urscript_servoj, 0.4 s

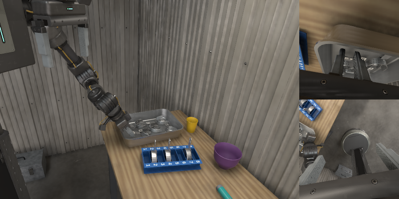R joints 130 -2 -105 94 -70 39 -172, 457 19 495, 0 0 -100, 0 -100 0, 110. L joints 7 34 -40 107 16 -88 -109, 461 348 53, 37 36 -86, -69 72 1, 19. Torso joints 936. Camera 816 -342 616, -32 84 -44, 92 38 4
servoj([2.2631, -0.0435, -1.8301, 1.6323, -1.2291, 0.6722, -3.0106]) # right
rq_move(0) # right
servoj([0.1278, 0.5917, -0.7034, 1.8618, 0.2790, -1.5304, -1.9024]) # left
rq_move(211) # left
set_torso([0.936])

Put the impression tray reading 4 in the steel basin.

servoj([2.2629, -0.0437, -1.8306, 1.6315, -1.2290, 0.6725, -3.0113]) # right
servoj([0.1290, 0.5908, -0.7498, 1.7935, 0.2851, -1.4527, -1.8587]) # left
rq_move(172) # left
